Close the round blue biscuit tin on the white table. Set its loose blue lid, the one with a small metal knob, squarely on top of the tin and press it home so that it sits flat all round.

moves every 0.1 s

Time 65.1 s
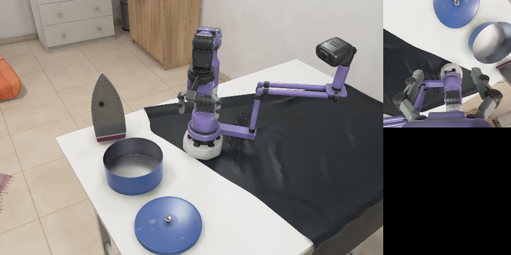C538 R510636437500600500402500522082

R500500500500500500465
R497506495
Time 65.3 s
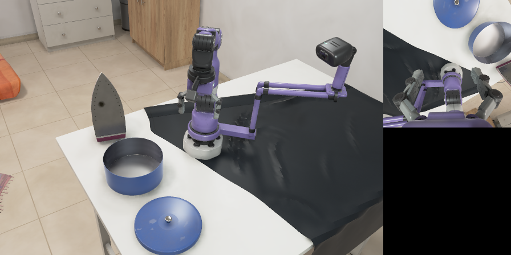C538 R510636437500600500402500522082

R491515487
R486524480
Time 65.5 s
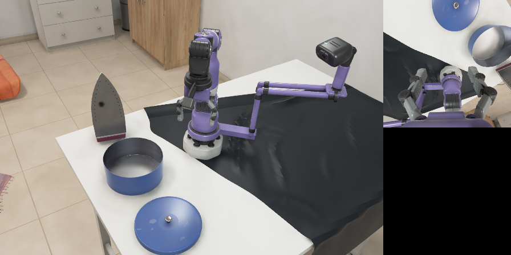C538 R507640433500600500402500522065

R483531474
R482535472
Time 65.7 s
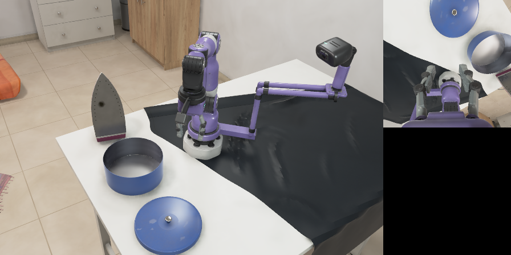C538 R503648427500600500402500522047

R482537472
R483538473
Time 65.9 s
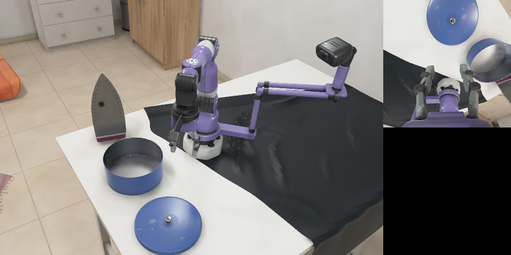C538 R500656421500600501402500522047

R483540475
R484542477
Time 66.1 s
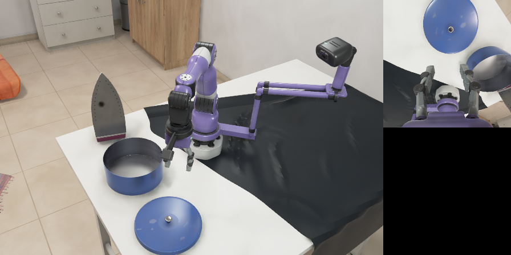C538 R496665416500600501402500522047

R486543478
R488543481
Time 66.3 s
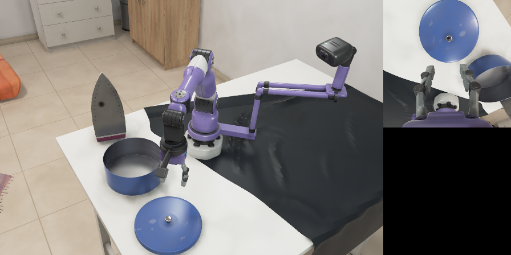C538 R493675411500600501402500522047

R490545484
R493542488
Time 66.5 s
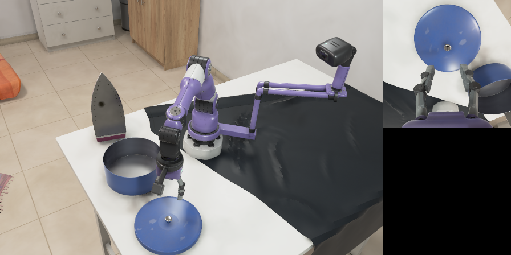C538 R491685408500600501402500521047

R495537492
R497529496
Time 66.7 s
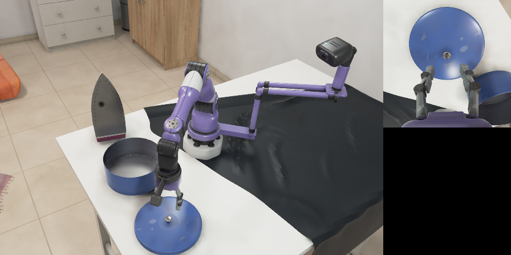C538 R491692406500600501402500522047

R499521498
R500512499
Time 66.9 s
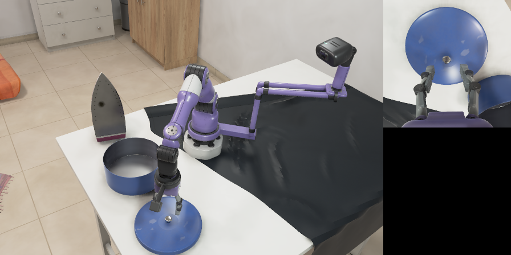C538 R490696406500600500402500522047

R500504500
hold
hold
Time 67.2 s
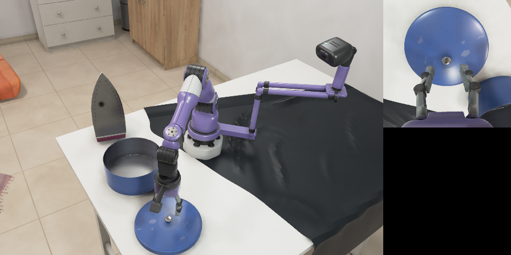C538 R490697406500600500402500522047

R500508500
R501517500
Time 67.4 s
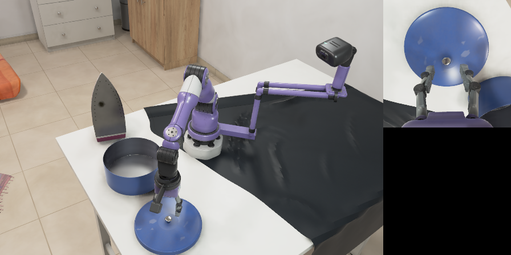C538 R490698406500600500402500522047

R501519500
R500516500500500500460
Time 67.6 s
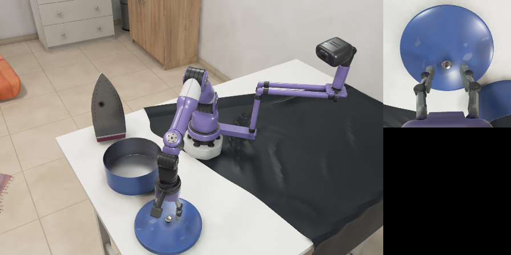C538 R491702406500600500402500522047

R500513500500500500460
R500509500500500500460
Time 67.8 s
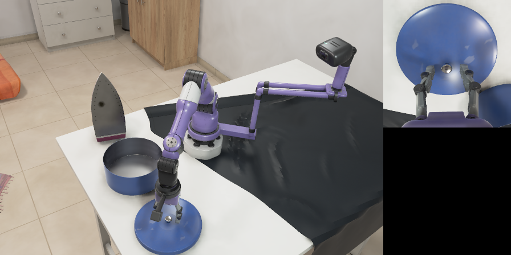C538 R491705406500600500402500522047

R500505500
R500502500500500500460
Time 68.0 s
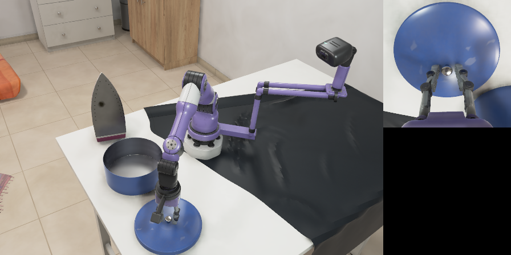C538 R491707406500600500402500522021

hold
hold
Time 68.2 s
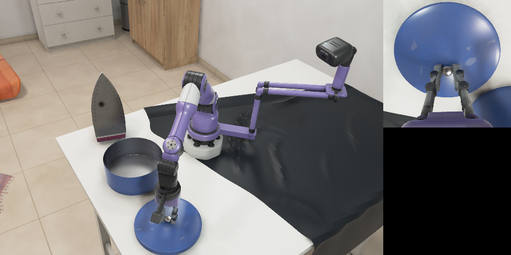C538 R491707406500600500402500522019

hold
hold
R500491500
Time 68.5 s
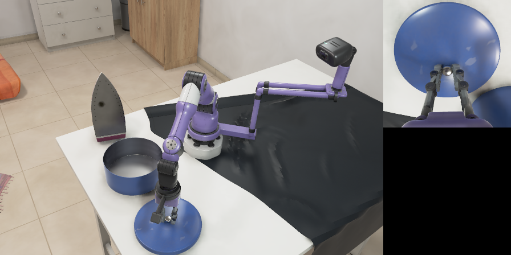C538 R491707406500600500402500522019

R500479500
R499466501
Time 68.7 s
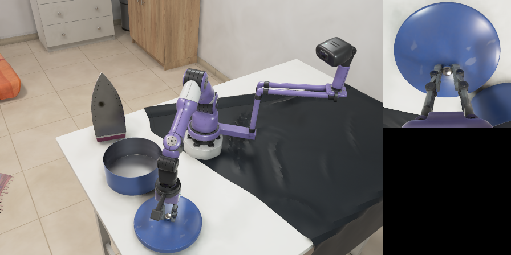C538 R491702406500600500402500522019

R497458504
R493455511
